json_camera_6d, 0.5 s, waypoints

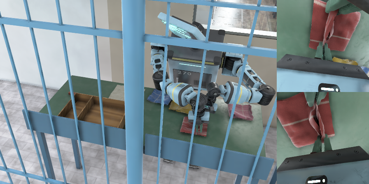R 347 216 1668, 14 81 58, 95 5 -30, 9. L 377 163 1747, -22 84 50, -94 -31 11, 4. Base. Camera 1170, 0 -82 -58
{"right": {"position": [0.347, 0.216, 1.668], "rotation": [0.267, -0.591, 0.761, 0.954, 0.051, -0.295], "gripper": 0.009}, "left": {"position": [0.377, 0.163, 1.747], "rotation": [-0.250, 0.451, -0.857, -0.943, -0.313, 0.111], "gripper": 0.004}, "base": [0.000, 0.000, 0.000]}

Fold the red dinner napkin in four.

{"right": {"position": [0.352, 0.223, 1.671], "rotation": [0.267, -0.592, 0.760, 0.953, 0.046, -0.299], "gripper": 0.004}, "left": {"position": [0.381, 0.170, 1.751], "rotation": [-0.250, 0.453, -0.855, -0.944, -0.311, 0.111], "gripper": 0.006}, "base": [0.000, 0.000, 0.000]}
